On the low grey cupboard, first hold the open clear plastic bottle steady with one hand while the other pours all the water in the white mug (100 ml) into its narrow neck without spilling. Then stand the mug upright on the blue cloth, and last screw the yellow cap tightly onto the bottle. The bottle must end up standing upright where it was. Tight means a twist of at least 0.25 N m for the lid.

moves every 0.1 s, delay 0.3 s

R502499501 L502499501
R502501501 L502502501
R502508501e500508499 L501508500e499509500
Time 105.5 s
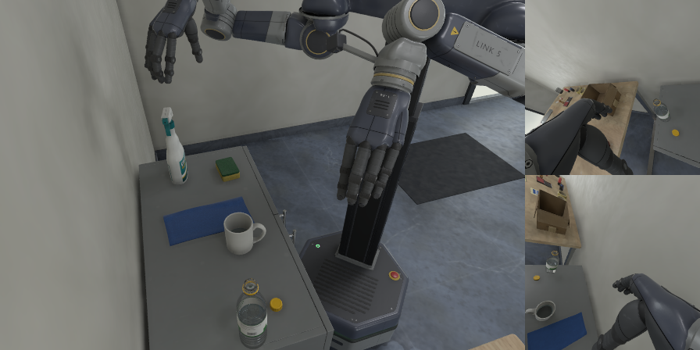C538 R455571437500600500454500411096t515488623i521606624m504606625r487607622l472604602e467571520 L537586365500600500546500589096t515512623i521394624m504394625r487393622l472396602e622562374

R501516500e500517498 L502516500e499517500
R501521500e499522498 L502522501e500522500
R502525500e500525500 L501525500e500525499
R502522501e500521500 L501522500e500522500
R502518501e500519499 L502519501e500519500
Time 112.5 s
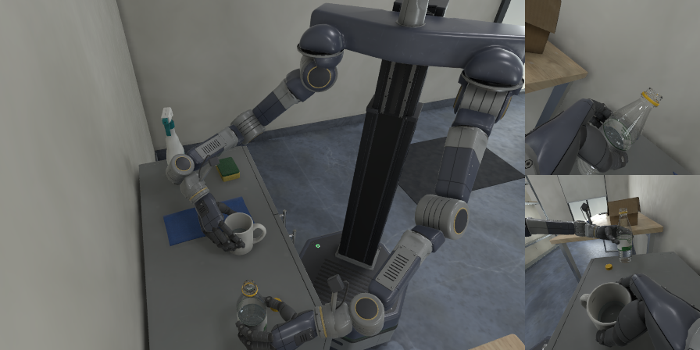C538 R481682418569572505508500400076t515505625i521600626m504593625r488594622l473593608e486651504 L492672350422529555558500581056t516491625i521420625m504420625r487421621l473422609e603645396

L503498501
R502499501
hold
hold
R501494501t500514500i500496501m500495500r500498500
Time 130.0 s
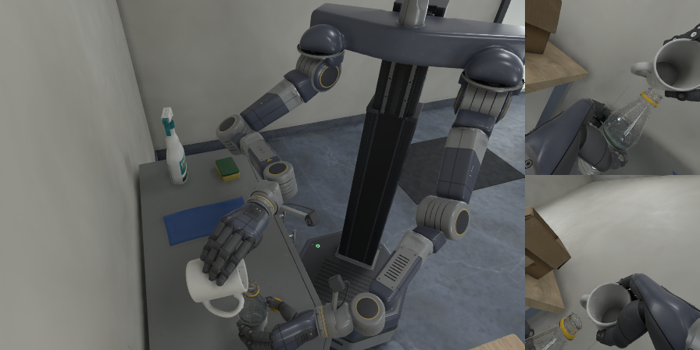C538 R481633349452564440484426434074t515506625i521597627m504592626r488589622l473592608e479635469 L493672350422529556558500581055t516490625i521420626m504420626r488420622l473423609e604646396

R481510529494513481500e505522519
R483516541492518484500e514535525
R484518547491522487500e521540527
R485519550490523488500e526539527
R485519550490523489500e529536525
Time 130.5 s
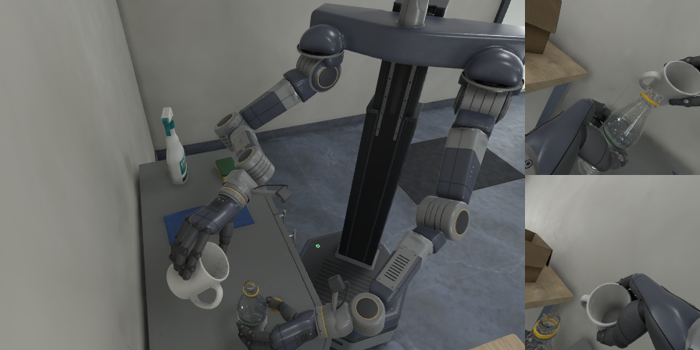C538 R469637357477578441445440442074t515506625i521597627m504592626r487589622l473592608e477636475 L493672350422529556558500581055t516490625i521420626m504420626r488420622l473423609e604646396

R484519550490524489500e532532522
R484520549490524488500e533528520
R485519549490524488500e533523518
R485519550491524488500
R484519550491523488500
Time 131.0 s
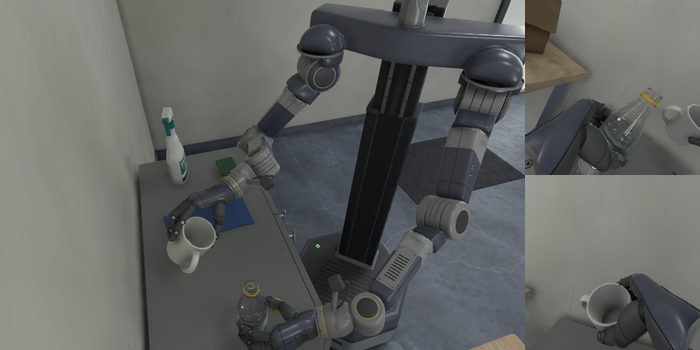C538 R459648384468573439414450485074t514506625i521597627m504592626r487589622l473592608e492657490 L493672350422529556558500581055t516490625i521420626m504420626r488420622l473423609e604646396

R484519549490523488500
R484519549490524488500
R485519549491524488500e521507506
R485518549491523488500t503537494m499487499r501496500
R485518547491522489500
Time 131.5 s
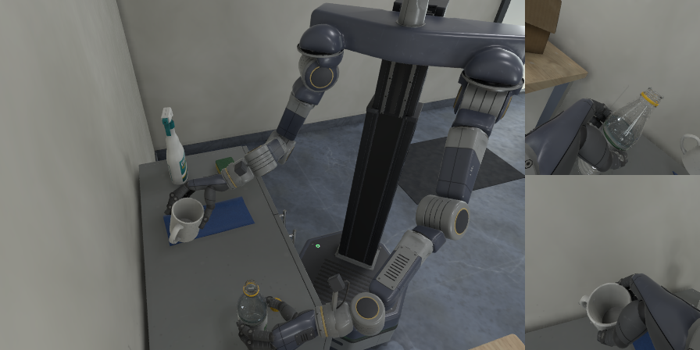C538 R449660411459570442409474533074t514506625i521597627m504592626r487589622l473592608e512668499 L493672350422529556558500581055t516490625i521420626m504420626r488420622l473423609e603646396

R489520536493518491500
R493522524495512494500
R497523513498506497500
R500522505
R501516501500500500500t504537494
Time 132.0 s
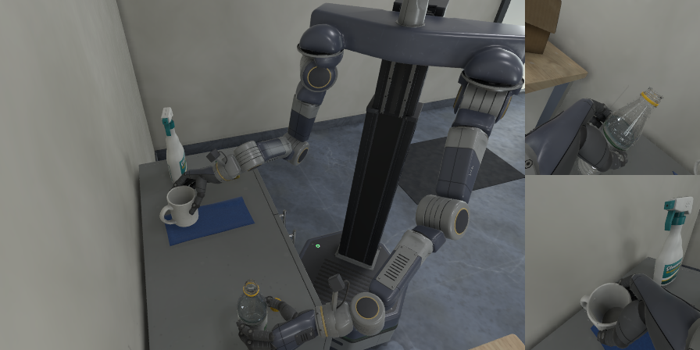C538 R440671434451570448427500568074t514506625i521597627m503592626r487589622l473592608e524671501 L493672350422529555558500581055t516490625i521420626m504420626r488420622l473423609e603646396

R502511500t503528497i500492501m500490499r500497500
R502505500t501510500i500497500m500497500r500499500
Rt499499500i500501500m500501500r500501500l500501500
Rt498498500i500504500m500502500r500502500l500502499
Rt499497499i500504499m500503500r500504500l500503499
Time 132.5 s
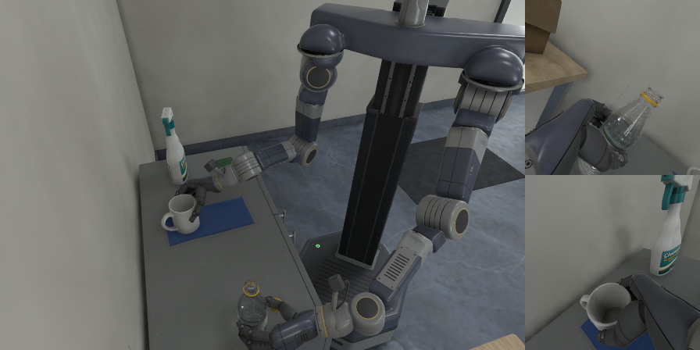C538 R439681436451570448429502570073t515506625i521596627m503592626r487589622l473592608e531673501 L493672350422529555558500581055t516490625i521420626m504420626r488420622l473423609e603646396

Rt499497499i500502499m500504500r500505500l500504498
Rt500486499i500503499m500512500r500510500l500510495
Rt501484498i500506498r500512500l500508496
Rt501488498i500508497m501507499
R501499501t501498499l499506497
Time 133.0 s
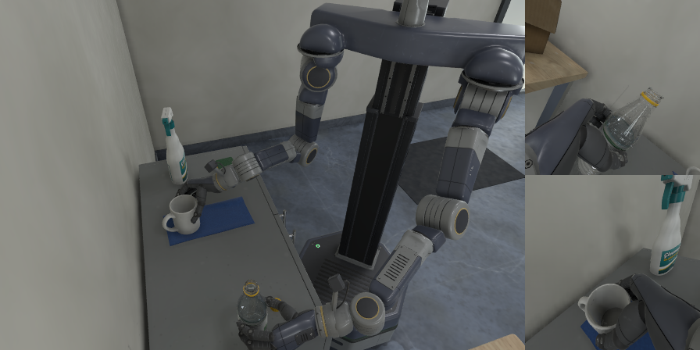C538 R440681436451570449429502570084t514499624i521599626m503596626r487594622l473595607e531673501 L493672350422529556558500581055t516490625i521420626m504420626r488420622l473423609e603646396

R501498502t500502501i500504499
R504494505r500501499l499503498
R508488508
R511483511
R513480514l500500501
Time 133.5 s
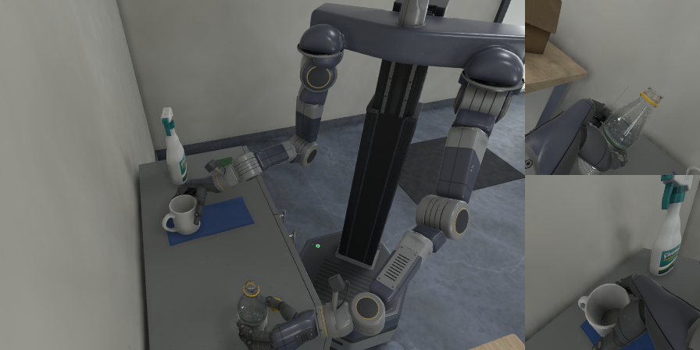C538 R440681437451571449429502570096t515488623i521605625m504605625r487605622l472603603e531673501 L493672350422529555558500581055t516490625i521420626m504420626r488420622l473423609e603646396

R514479514l500498501
R513481513l500500501
R510485510i500499500
R508489508
R504493505
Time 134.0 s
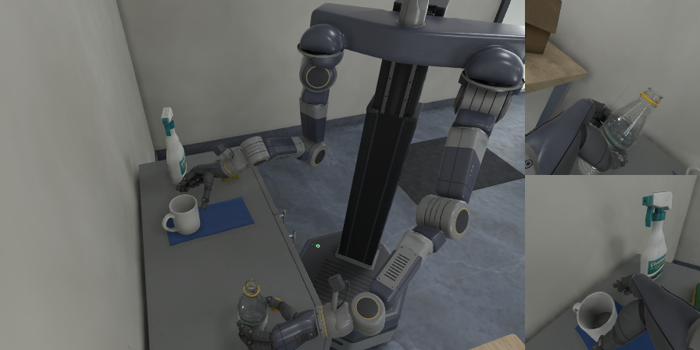C538 R446672443451571449429502570096t515488623i521606624m504605625r487606621l473601604e538673500 L493672350422529556558500581055t516490625i521420626m504420626r488420622l473423609e603646396

Rl500501500
hold
R501500500
hold
hold
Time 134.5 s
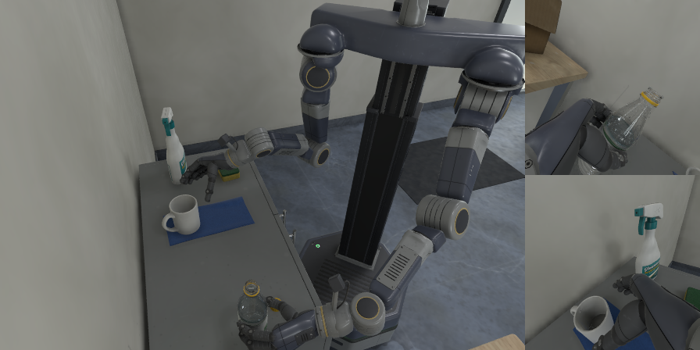C538 R448668446451571449429502570096t515488623i521605624m504605625r487606621l472604602e541673499 L493672350422529556558500581055t516490625i521420626m504420626r488420622l473423609e603646396

Ri501500500r500499500
Rm501500500r500483501l501494503
Ri502500500r501450489l503467506
Rt501499500i502501500m502501500r503437459l507441489
Rr503455449l506443460
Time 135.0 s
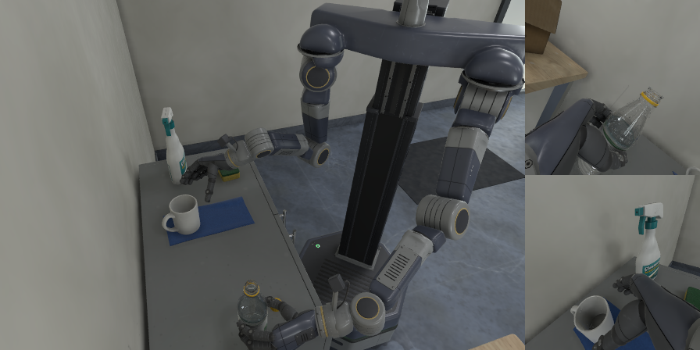C538 R448668446451571449429502570096t515488623i521605624m504605625r487605621l472604603e541673499 L493672350422529555558500581055t516490625i521420626m504420626r488420622l473423609e603646396

Rl503469453
hold
Rr500500494l501502489
R502499501t500503501i500494501m500497500r500501495l500501497
R507498498502497500500t499512501i500484501m500488500
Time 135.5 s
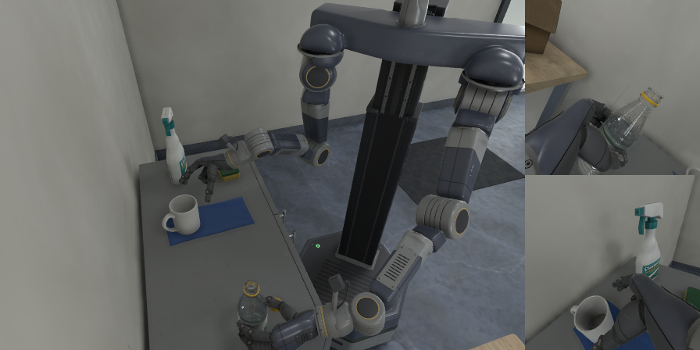C538 R448668446451571449429502570096t515488623i523606624m506606625r490539572l478537566e541673499 L493672350422529555558500581055t516490625i521420626m504420626r488420622l473423609e603646396

R513497494504492500500i500485501m500488500
R520496490506488501500t500512500i500488500m500488500
R526495487508485502500t500511500i500488500m500488500
R531494484510482502500t500513500i500488500m500488500e522497497
R534493483511479501500t500513500i500495500m500488500e520497498
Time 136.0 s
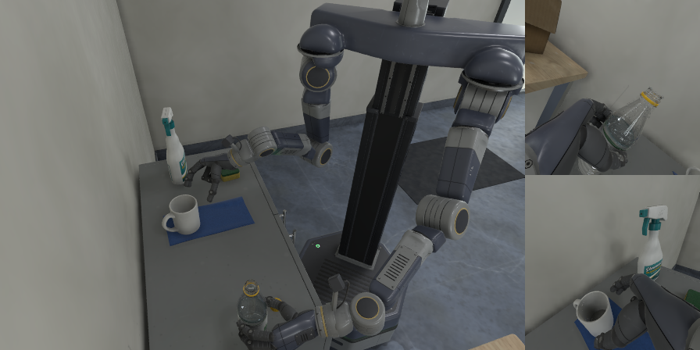C538 R452667444455573448424499565079t515499624i523591625m506595625r490540566l479539560e543673499 L493672350422529556558500581055t516490625i521420626m504420626r488420622l473423609e603646396

R535493482511479501500t500505500i500496500m500495500
R535494481511479502500t500503500m500495500
R533495480511478502500i500499500m500499500
R532496478511478501500t501509499i500496500m500495499r500500498l500500498
R530499474511479501500t500501500i500499500m500499500r500500499l500500499
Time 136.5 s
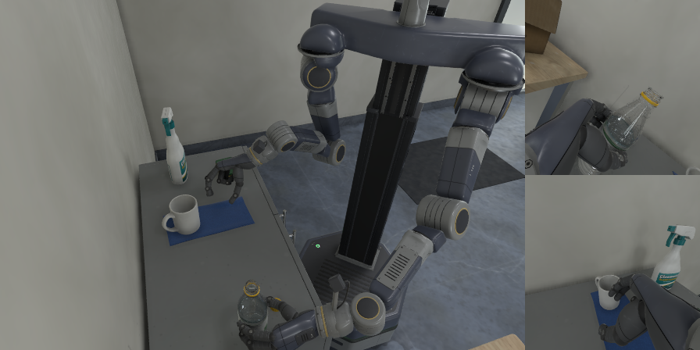C538 R470664434472582450406487531051t515513624i523579625m506580625r490540566l478539560e554671499 L493672350422529556558500581055t516490625i521420626m504420626r488420622l473423609e603646396

R527501470510479501500t500508499i500495499m500495499r500500499l501500499
R525505467511479501500t500498500i501501500m500501500r500500501l501500501
R523507464511479501500
R519510460511479501500l500500501
R517512457511479501500i500501500e435484475
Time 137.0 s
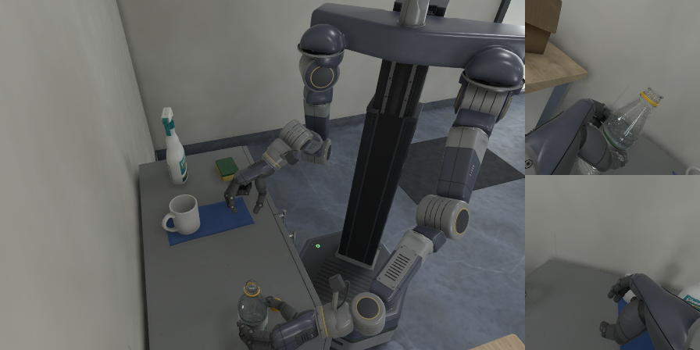C538 R487664420488591461402482487041t515519624i523575625m506575625r490540565l479539559e544673501 L493672350422529555558500581055t516490625i521420626m504420626r488420622l473423609e603646396

R516513454511479501500e447481469
R516514453511478501500e459479464
R516515452510478501500e468478462
R515515452509479501500
R514513457509482501500
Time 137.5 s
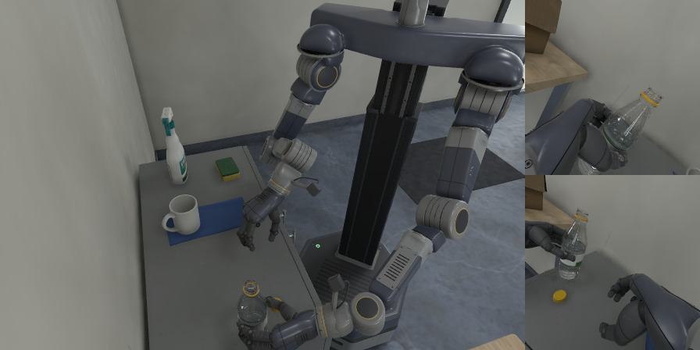C538 R498671396498598480417487446046t515517624i524577625m506577625r490540566l479539560e509667490 L493672350422529555558500581055t516490625i521420626m504420626r488420622l473423609e603645396

R513511464507484501500
R510508472505487500500
R506506481504491500500
R503503490
R503502496 Lm500509499l500502500
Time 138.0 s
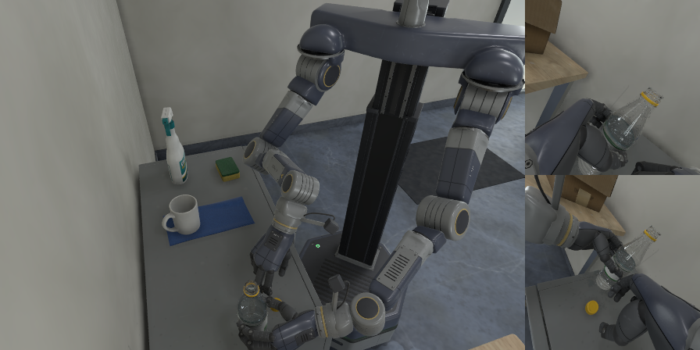C538 R505679374499600498441498419046t515517624i524577625m506577625r490540566l479539560e497655469 L493672350422529555558500581055t516490625i521420626m504420626r488420622l473423609e603646396

hold
Rm502504501 Lt503488499i500506499r500502500
hold
Rm503504501
Rm503504500
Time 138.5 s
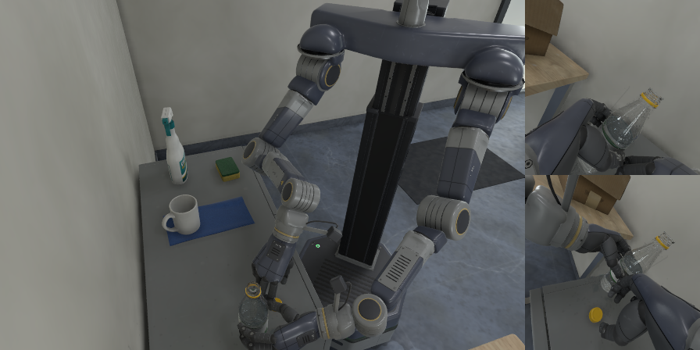C538 R506680370499600500445499417045t515517624i524577625m505575625r490540566l479539560e497652464 L493672349422529555558501582054t512487624i521419626m504418626r488418622l472425609e603645396

R504504503m503504500
R507508507m503504500
R506513506 Lr500502500
R502516503 Li500505500
R500517500m499498499e500502503 Lt501487499
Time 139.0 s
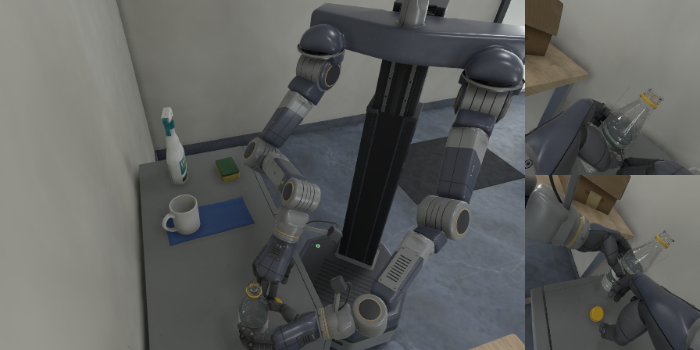C538 R507681371499600499445499417046t515517624i524577625m507578626r490540566l479539560e497653465 L493672349422529555558501581054t512487624i521419625m504418626r487418622l472425609e603645396

R498516498 Lt500487499
R498514498
R500513500500499500500m499499500
R500509500
R500507500
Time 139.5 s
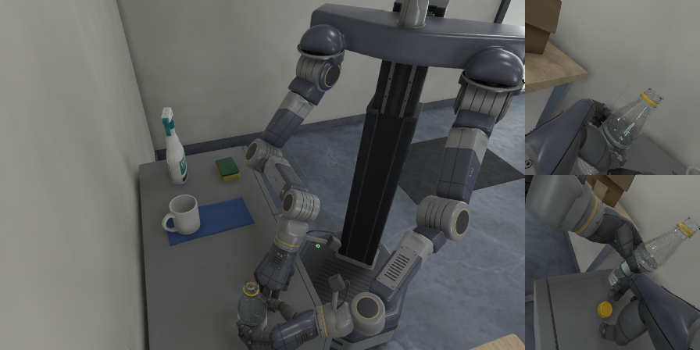C538 R507690371500600500445500416046t515517624i524577625m507578625r490540566l479539560e498655467 L493672350422529556558500581055t514489625i521420626m503419626r487419622l472425609e604646396

R501504501 Lt499487498m501508498
hold
hold
Rt500502500i500498500m500498500
Rt500510500i500489500m500490500 Lt498487499
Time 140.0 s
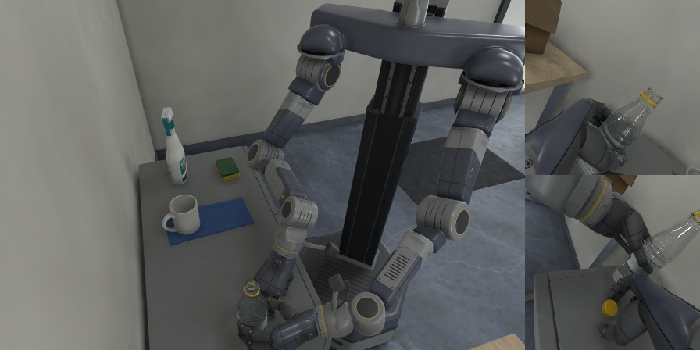C538 R507694371500600500446500416046t515517624i524577625m506578625r490540566l479539560e499656468 L493672350422529556558500581055t514489624i521420626m504420626r487419622l472425609e604646396

Rt500511500i500488500m500489500
Rt500510500i500488500m500489500
Rt500507500i500495500m500495500
Rt500499500i499500500m500500499
Rt500504499i499499499m500499499r500500498l500500498
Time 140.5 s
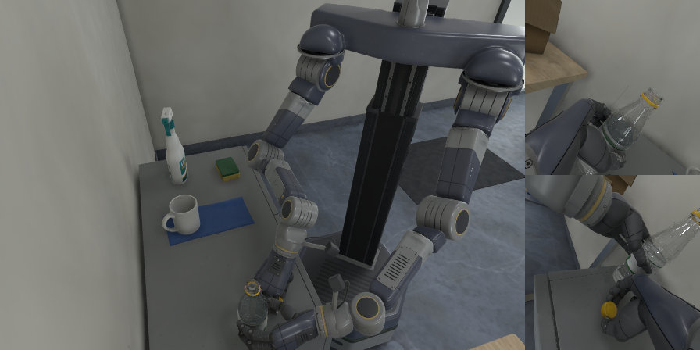C538 R507694371500600500446500416028t515525624i524567625m506568625r490540566l479539560e499656468 L493672350422529556558500581055t513490624i521420626m504420626r487419622l472425609e603646396

Rr500500497
Rt500507499i500496500m500496500l501500497
Rt500506499i500496500r500500497
Ri500496499r500500497l501501497
Rr500500497
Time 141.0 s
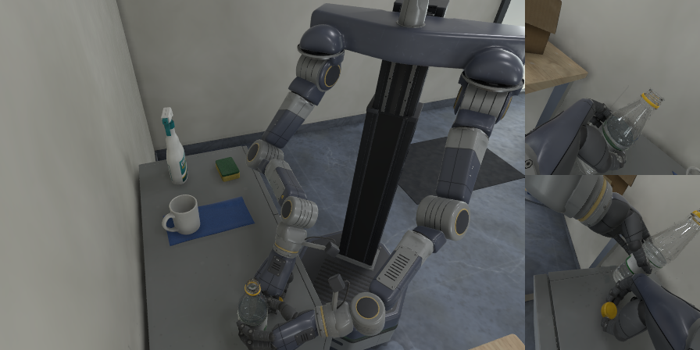C538 R507694371500600500446500416027t515525624i524566625m507568625r490540564l479539558e499656468 L493672350422529556558500581055t513490624i521420626m504420626r487419622l472425609e603646396

R501496501r500501498
R502491502r500501498l500501499
R503484504
R504478506
R504469507
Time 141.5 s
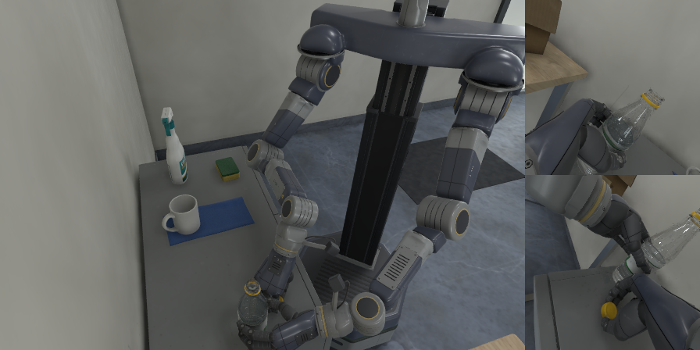C538 R507693371500600500446500416026t515525624i524565625m507567626r490541560l479540555e499656468 L493672350422529555558500581055t513490624i521420626m504420626r487419622l472425609e603646396

R504460509500499500500e490489493
R503452509500497500500e487484491
R500448509500495500500e486481489
R498446509501494500500e485479487
R498445509501494500500e485477485 Lt498486499r501501500
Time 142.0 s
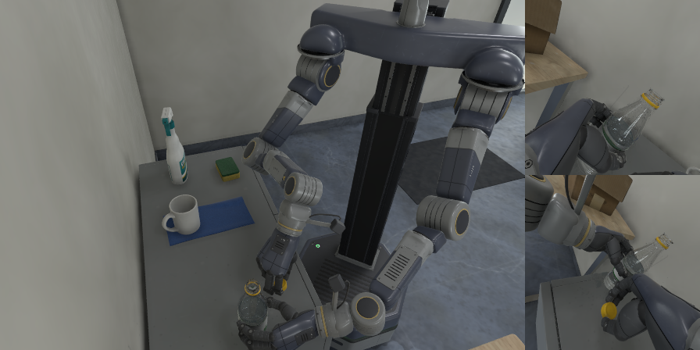C538 R509677374500600500447500415026t515525624i524565625m507567626r490541559l479541554e497654467 L493672350422529556558500581055t513490624i521420626m504420626r487419622l472425609e603646396

R498447507500493500500e487475485
R498451505500492500500e488475487
R497459501500490500500e489476489
R495466497500488500500
R493475492500485500500t501505499i499498500m499496498r499501499l500500499
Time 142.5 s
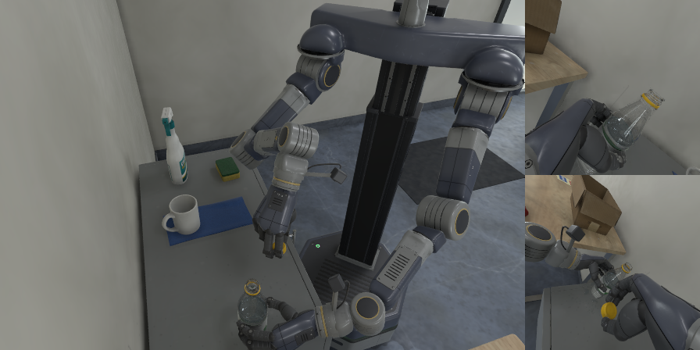C538 R507647379500600500458500409026t515525624i524565625m507567626r490541559l479541554e489642460 L493672350422529556558500581055t512490624i521420626m504420626r488419622l472425609e603646396

R492483487500482500500
R491491482500479500500
R491497478500477500500
R490502476500476500500t500506498m500498499
R489504475499475500500
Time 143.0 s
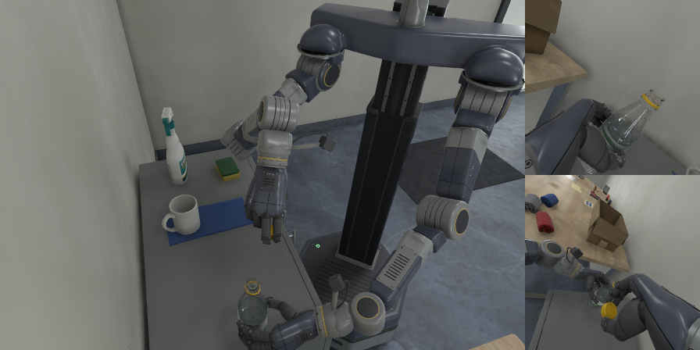C538 R503633374500600500485500401026t516525624i524565626m506566625r490542559l478541553e484631456 L493672350422529556558500581055t512490624i521420626m504420626r488419622l472425609e603646396

R490504475499474500500
R490504475500475500500
R491504477499477500500
R491504480499480501500
R493503485500484501500
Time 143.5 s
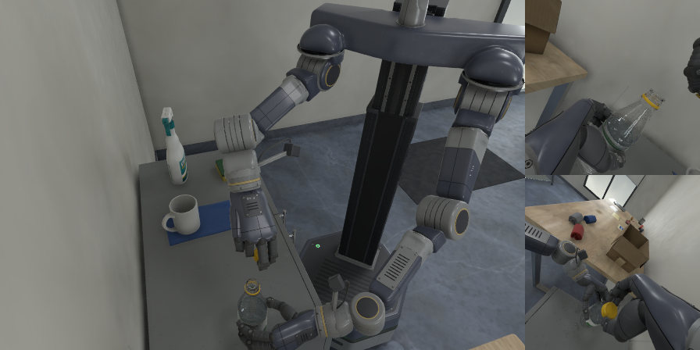C538 R497634360500600501533500405026t516525624i524565626m506567625r490542559l478541553e485624450 L493672350422529555558500581055t512490624i521420626m504420626r488419622l472425609e603646396

R496502490500488500500
R498501496499494500500
R500500500
hold
R501499501500500501500
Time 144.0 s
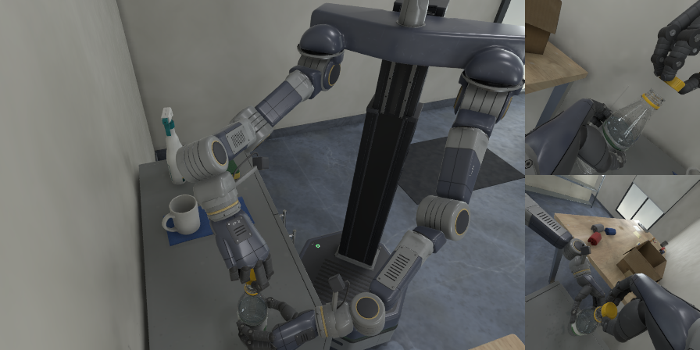C538 R493636351501600501560500420026t516525624i524565626m506567625r490542559l478541553e490612440 L493672350422529556558500581055t512490624i521420626m504420626r488419622l472425609e604646396

R501499501
R501500501
R501505502
R502510502
R502510502t499505499
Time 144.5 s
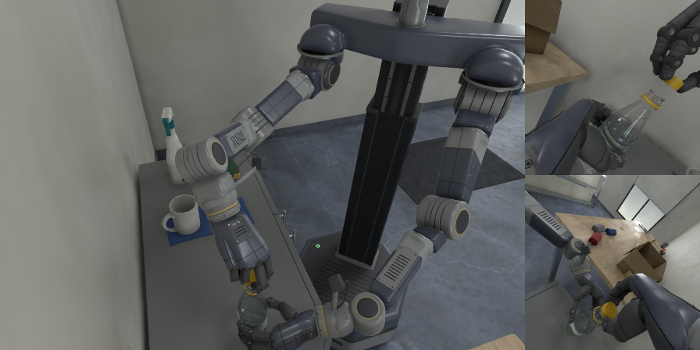C538 R493636350500600500561500420026t516525624i524565626m506567625r490542559l478541553e491612439 L493672350422529556558500581055t512490624i521420626m504419626r488419622l472425609e604646396

R501507502
R501506501
R501505501
R502505501
R501505501
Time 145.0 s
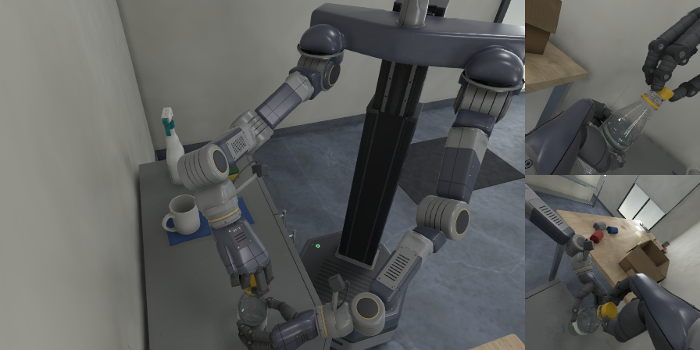C538 R493641351500600500560500420026t515525624i524565626m506567625r490542559l478541553e491615440 L493672350422529556558500581055t512490624i521420626m504419626r488419622l472425609e603646396

R501505501
hold
hold
R501500501 Lt500487499i500504499m499508499
R502499502
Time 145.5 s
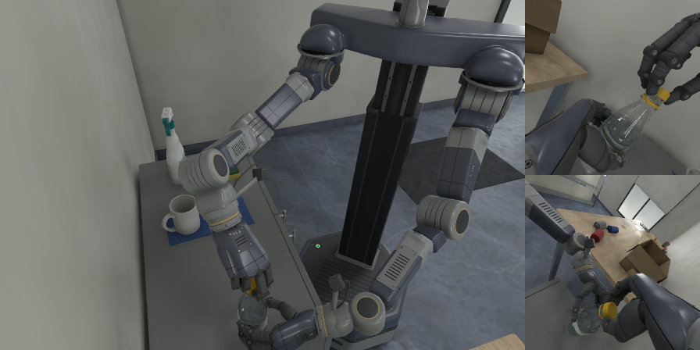C538 R493642351500600500561500420026t514525624i524565626m506567625r490542559l478541553e491616441 L493672350422529555558500581055t512489624i521420626m504419626r488419622l472425609e603646396

R502499502
Rt500504500
R502499501r500500501l501500501
R502500501m501498500
R502501501
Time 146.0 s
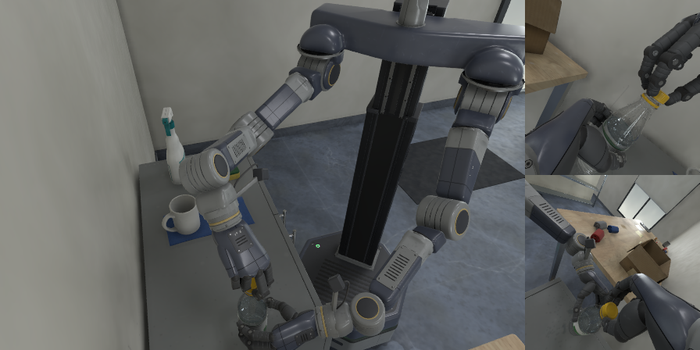C538 R494643351500600500560500420026t515525624i524565626m506567625r490542559l478541553e491616441 L493672350422529556558500581055t513490624i521420625m503419626r488419622l472425609e603646396

R501502501r500500501
R501502501
R501503502
Rt501505499m500497499
Rt501506499r500500499
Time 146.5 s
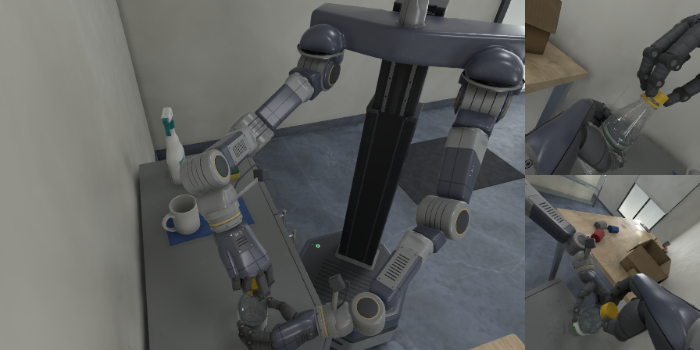C538 R494643351500600500561500420026t514525624i524565626m507567625r490542560l479541554e491617441 L493672350422529555558500581055t513490624i521420625m503419626r488419622l472425609e604646396

hold
hold
R501502501500510500500t501510498i500496499m499495499e496506505 Lt499480498i500506500m501509499r499501499
R501502500500522500500t502516496i499493498m499492498r500501499l500500499 Lt499478497i500507499r499502499
R500502501500532500500t503518495i499492497m499491497r500501498l500501498 Li500508499m501510498
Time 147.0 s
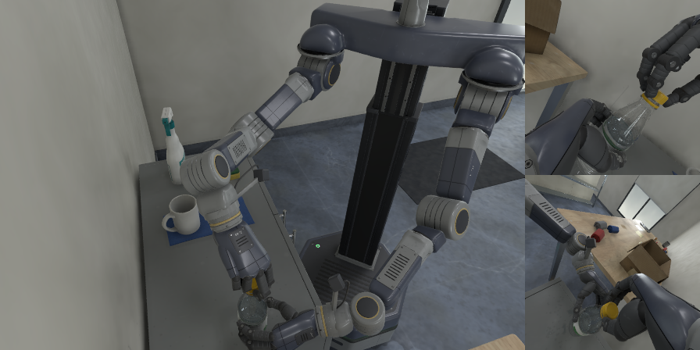C538 R494643351500600500561500420025t515525624i523565626m507567625r490542560l479541554e491617441 L493672350422529555558500581055t513490624i521420625m503419626r488419622l472425609e603646396

R501502501501539500500t503519495i499492498m500490497r500501497 Lr500502500
R501502501500541500500i499492498l500501498
R501501500500541500500e501506503
R501502500500542500500
R500502500500542500500
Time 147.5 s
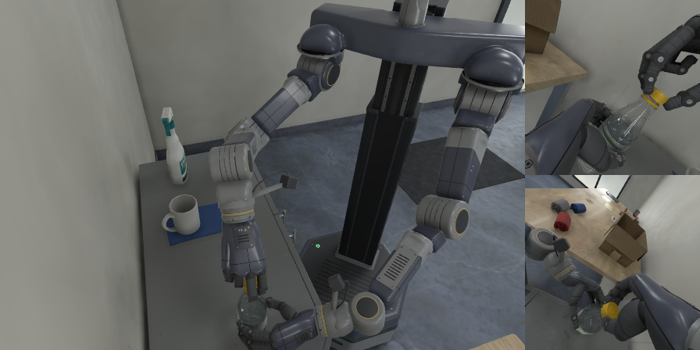C538 R494643351500600500512500401023t514527624i524563625m506567625r490542557l478542552e488624446 L493672350422529556558500581054t512488624i522420625m504419626r487419621l472425609e603646396

R501502501500542500500
R501501501501542500500
R501501501501542500500e521485477
R500502501500542500500
R500502501500542500500
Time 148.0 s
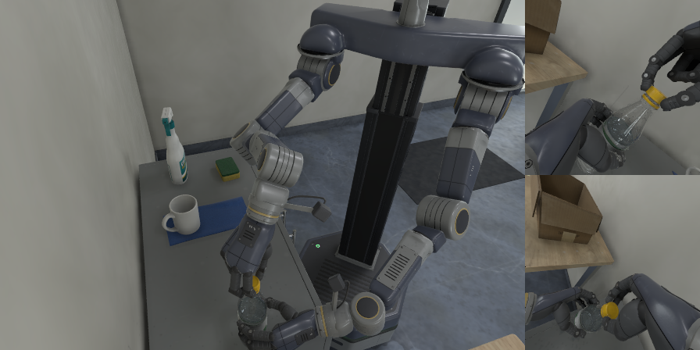C538 R494643351500600499439500421023t514527624i524563625m506567625r490543556l478542551e492625443 L493672350422529556558500581053t512488624i522420625m504419626r487419621l472425609e603646396

R501501501501541500500
R501501502501535500500
R501501502500527500500
R500501502500515500500 Lt501480497
hold
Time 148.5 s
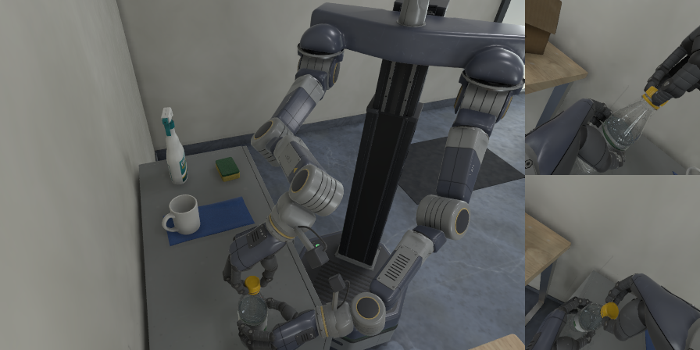C538 R493643350500600500401500486023t515527624i524563625m506567625r490543556l478542551e506616430 L493672350422529556558500581053t512488624i522420625m504419626r488419621l472425609e603645396

hold
R501501502
Rt503514496i499494498m500492497
Rt501505499i500498499m500497499
Rt500499500i500501500m500501500
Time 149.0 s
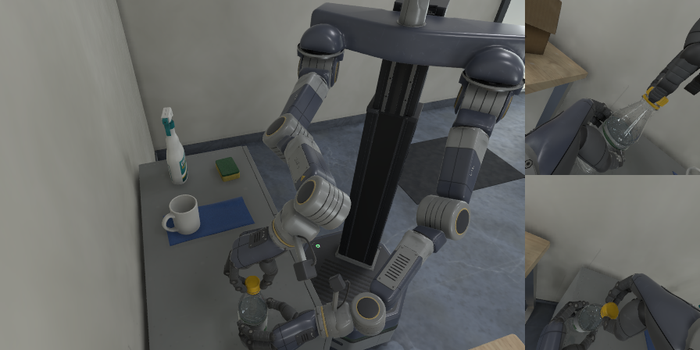C538 R493644350499600500400500505023t515527624i524563625m506567625r490543556l478542551e513610426 L493672350422529555558500581053t512488624i522420625m504419626r488419621l473425609e603645396

Rt499498500i500502500m500502500
Rt499497500i500503500m500504500
Rt500496500i500504500m500504500 Lt502480497
Rt500493500i500511500m500507500r500499502l501498502
Rt500495500i499511500m500505500r500498507l500499502
